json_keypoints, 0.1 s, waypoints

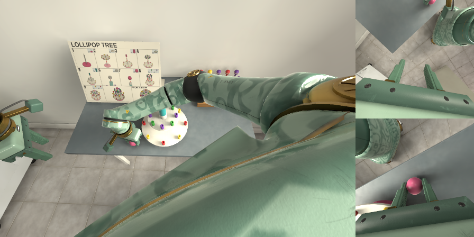R 415 5 21, 0 0 -100, 76 65 0, 36. L 432 220 233, 0 0 -100, -100 -2 0, 48. Base. Head -33 60. Camera 102 -37 638, 42 -28 -86, -55 -83 0
{"right": {"points": [414.5, 5.3, 141.4, 393.7, -13.1, 21.4, 435.9, 23.0, 21.4]}, "left": {"points": [432.2, 219.9, 353.3, 398.2, 218.8, 233.3, 466.1, 220.3, 233.2]}, "base": [0.0, 0.0, 0.000], "head": [-0.583, 1.040]}

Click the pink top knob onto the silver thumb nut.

{"right": {"points": [413.9, -1.4, 200.5, 396.2, -16.8, 80.6, 430.7, 13.1, 80.4]}, "left": {"points": [432.5, 221.3, 353.4, 398.8, 218.4, 233.4, 466.7, 219.8, 233.5]}, "base": [-0.2, -0.4, 0.000], "head": [-0.580, 1.041]}
